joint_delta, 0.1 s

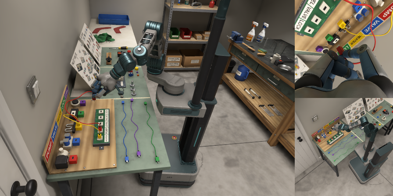R joints 34 -106 20 99 43 29 29, 537 273 220, 66 11 -74, 73 13 67, 0, tips 0 21 129, 9 0 151, 0 -19 96, -10 0 152. Torso joints 585. Base. Camera 292 1101 834, -4 -80 -59, -100 -1 8

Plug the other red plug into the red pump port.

R412561587366541536465501t500507493i484500489m500495503r516500490 T499 B500500500
